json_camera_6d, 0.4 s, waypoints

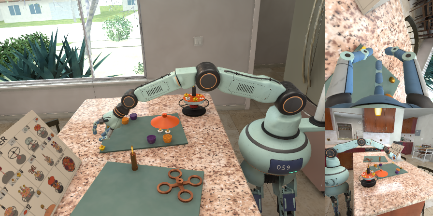R -301 132 1165, -63 69 35, -36 -66 66, 33, tips 0 -24 146, 21 12 147, -21 12 146. Base. Camera 1590, -6 -91 -42
{"arm": {"position": [-0.301, 0.132, 1.165], "rotation": [-0.686, -0.294, -0.665, -0.356, -0.662, 0.659], "gripper": 0.033, "thumb": [0.000, -0.024, 0.146], "index": [0.021, 0.012, 0.147], "middle": [-0.021, 0.012, 0.146]}, "base": [0.000, 0.000, 0.000]}

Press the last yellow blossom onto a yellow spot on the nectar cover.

{"arm": {"position": [-0.301, 0.131, 1.166], "rotation": [-0.686, -0.296, -0.665, -0.356, -0.660, 0.661], "gripper": 0.033, "thumb": [0.000, -0.024, 0.146], "index": [0.021, 0.012, 0.146], "middle": [-0.022, 0.013, 0.146]}, "base": [0.014, -0.001, 0.000]}
